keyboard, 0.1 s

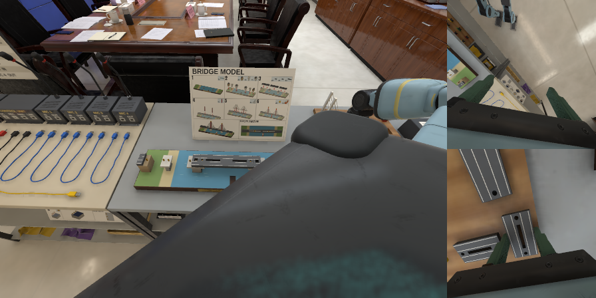R 496 562 501, 1 100 0, -99 1 10, 49. L -420 212 -30, 0 100 0, -79 0 -62, 110. Base. Head -38 51. Camera 1393, 0 78 63, 100 0 0

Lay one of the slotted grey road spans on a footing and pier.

R> r5 x10
